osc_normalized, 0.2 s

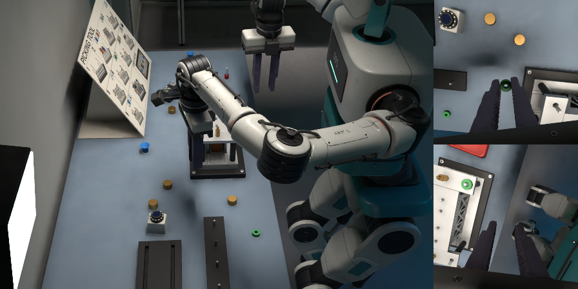R 309 -79 186, 0 0 -100, -98 -20 0, 32. L 489 141 114, 0 1 -100, 30 -95 -1, 18. Base. Camera 453 1086 981, -1 -76 -65, -100 0 2

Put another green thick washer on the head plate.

[0.000, 0.000, 0.000, 0.000, 0.000, 0.000, 0.51, -0.032, -0.179, 0.196, 0.000, 0.000, 0.000, 1.00, 0.000, 0.000, 0.000]
